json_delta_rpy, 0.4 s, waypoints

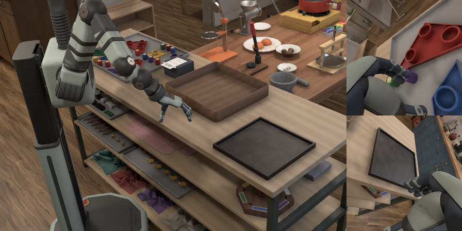R 433 -356 205, 0 0 -100, 100 0 0, 81, tips 13 -10 103, 18 89 104, 3 90 105, -11 90 102. L 206 750 85, 0 -1 -100, -44 -90 1, 49, tips 13 -9 104, 20 -70 105, 5 -70 105, -9 -34 56. Base. Camera 349 -1667 1039, 5 85 -53, 99 -11 -9

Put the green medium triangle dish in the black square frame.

{"right": {"position": {"x": 0.1, "y": -0.4, "z": -0.2}, "rotation": {"roll": 0.0, "pitch": -0.1, "yaw": 0.0}}, "left": {"position": {"x": -71.8, "y": 58.8, "z": -13.1}, "rotation": {"roll": 0.4, "pitch": -0.1, "yaw": 6.7}, "thumb": {"thumb_x": 0.1, "thumb_y": 0.2, "thumb_z": 0.0}, "index": {"index_x": 0.0, "index_y": -0.2, "index_z": 0.0}, "middle": {"middle_x": 0.0, "middle_y": 0.3, "middle_z": 0.1}, "ring": {"ring_x": 0.0, "ring_y": 0.5, "ring_z": -0.2}}, "base": {"forward": 0.0, "left": -0.1, "turn_left": 0.0}}
